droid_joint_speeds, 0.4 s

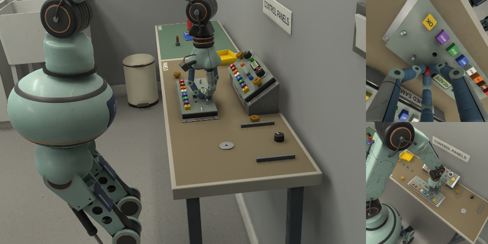R joints 19 24 123 5 26 -129, 365 -135 36, 0 0 -100, -26 97 0, 9, tips 0 -11 146, 11 6 146, -11 6 146. Torso joints 289. Base. Camera 231 -1361 542, 4 90 -43, 99 -8 -7

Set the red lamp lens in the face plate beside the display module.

[0.00, -0.01, 0.00, 0.00, 0.01, 0.00, 0.91, 0.000, -0.016, 0.005, 0.017, 0.010, 0.006, -0.017, 0.010, 0.005, 0.000, 0.000, 0.000, 0.000]
